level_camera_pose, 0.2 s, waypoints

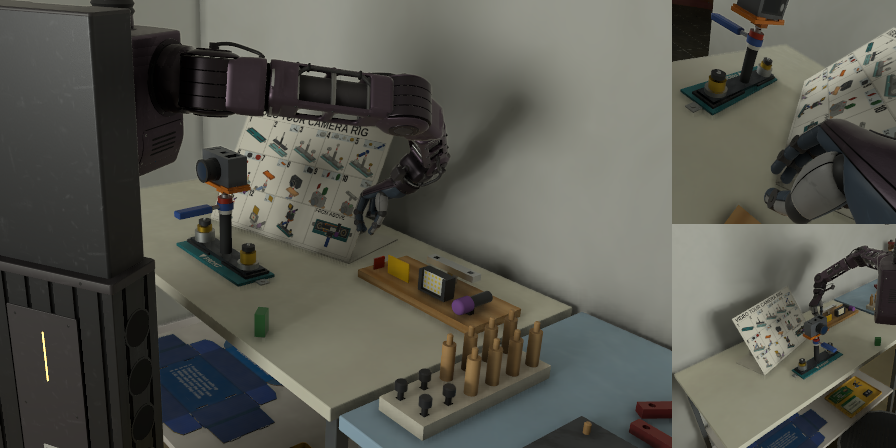R 83 534 1448, -20 96 -20, -72 0 70, 13, tips 13 29 104, 20 54 105, 5 54 105, -8 34 55, -18 33 50. Base. Camera 636, 1 34 94, 100 -3 0
R521633612480596480428500570013t500500500i500500500m500500500r500500500l500500500 B500500500

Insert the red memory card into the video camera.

R527640611477596482437500578006t500501500i500499500m500499500r500500501l500500501
